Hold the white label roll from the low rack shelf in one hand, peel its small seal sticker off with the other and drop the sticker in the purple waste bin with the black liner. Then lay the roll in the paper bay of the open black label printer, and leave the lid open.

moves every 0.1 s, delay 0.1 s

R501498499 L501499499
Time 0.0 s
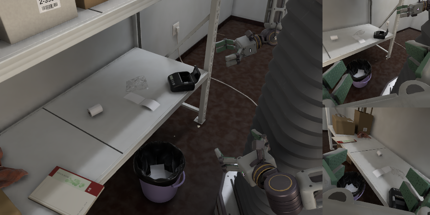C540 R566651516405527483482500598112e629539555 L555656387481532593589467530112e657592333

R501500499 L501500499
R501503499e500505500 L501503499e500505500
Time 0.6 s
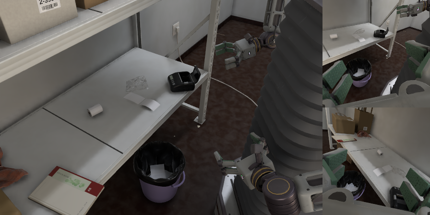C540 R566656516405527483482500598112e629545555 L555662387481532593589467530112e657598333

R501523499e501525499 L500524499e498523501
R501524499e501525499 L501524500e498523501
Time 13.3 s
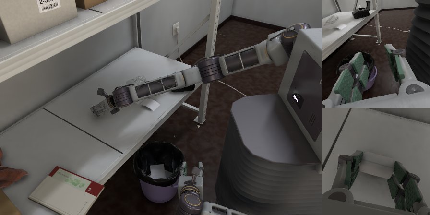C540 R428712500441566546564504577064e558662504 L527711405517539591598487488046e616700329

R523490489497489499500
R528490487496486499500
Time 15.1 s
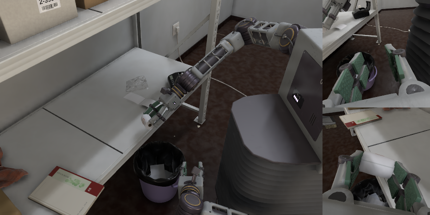C540 R493703469429552452457522588064e608638556 L527711406517539591598487488046e615700329

R537497483496483508500
R538498483495483509500
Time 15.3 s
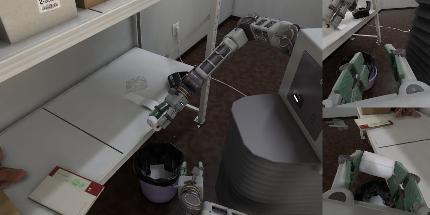C540 R500702466433547443446522581064e610634557 L527711406517539591598487488046e615700329

R538497484495484510500 L499495502500502501500
R539497483495484510500 L496490507500506502500
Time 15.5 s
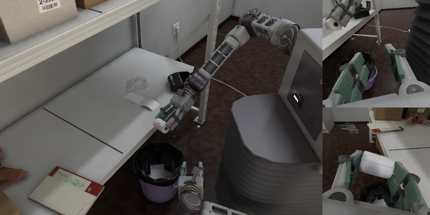C540 R507702463437540434435520574064e612631558 L527710406517539590598487487046e615700329

R539497483495484510500 L492483514500510502500
R538497483495485510500 L488477521501514503500
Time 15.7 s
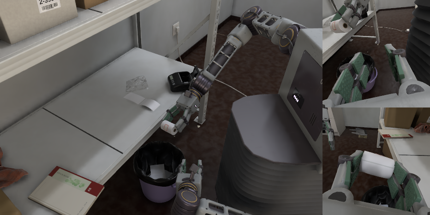C540 R517702458444531424424517563064e613629559 L525706410525539588597489478046e609699331

R538498483494485511500 L488474527501517503500
R538498484494485512500 L489475532501517504500
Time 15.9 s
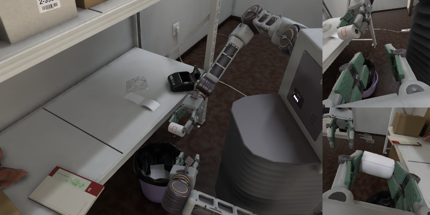C540 R525701455450524417417513554064e614629559 L522701416535539585593491465046e599697334

R533498486494487510500 L494481532501514503500
R526498488496490508500 L501490529501510502500
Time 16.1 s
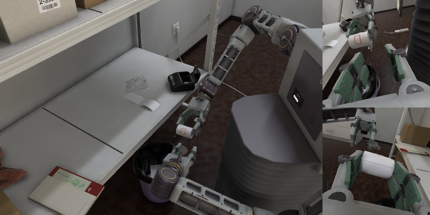C540 R530701453454518413413509548064e614630559 L521698421541539582590493458046e591693339

R516498492497494505500 L504497520501505501500
R508498496 L503499509
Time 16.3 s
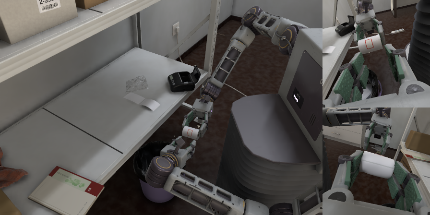C540 R534701451458515410410507543064e614630559 L522698426545539580588494454046e588692342

R502498499500499501500 L501499501
hold
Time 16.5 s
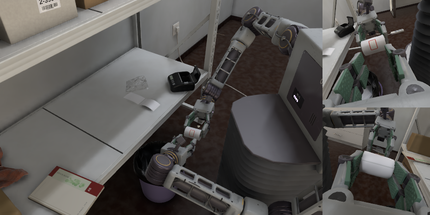C540 R535701451459514410410506543064e614630559 L522698427545539580588494454046e588692342

hold
L504502506499500501482
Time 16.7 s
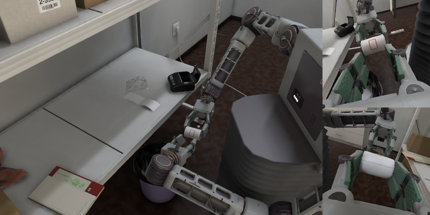C540 R535701451459514410410506542064e614630559 L522698427545539581589494454046e588692342

L507505513498500501500
L509506517
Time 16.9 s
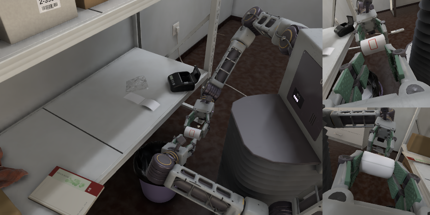C540 R534701451459514410410506542064e614630559 L523699429544541580588494454035e589693343

L509506515499500500500
L508505512
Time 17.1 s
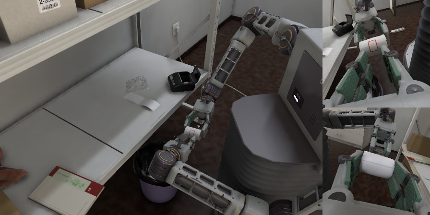C540 R534701451459514410410506542064e614630559 L525701433544541580588494454028e590693344

L506503509
L504502506500500501500
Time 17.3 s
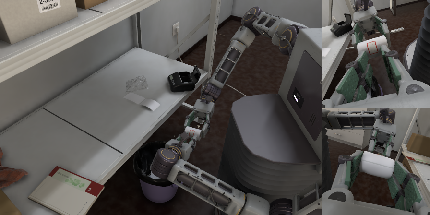C540 R534701451459514410410506542064e614630559 L526702435545541579588493454028e590693345

L503501504
L502500502
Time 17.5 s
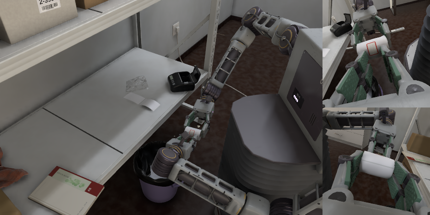C540 R535701451459515410410506543064e614630559 L527703436544542579589494454028e591694345

hold
L502499501500500500483
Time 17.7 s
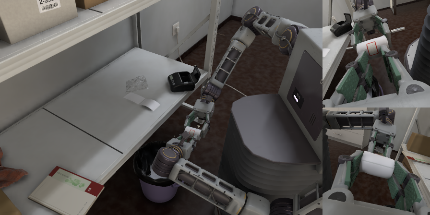C540 R535701451458515410410506543064e614630559 L527703436544542580589494454028e591694346

hold
hold
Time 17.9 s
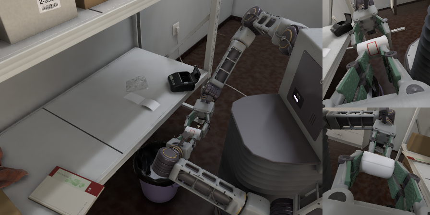C540 R535701451459515410410506543064e614630559 L527703436544542580589494454019e591694346

hold
hold
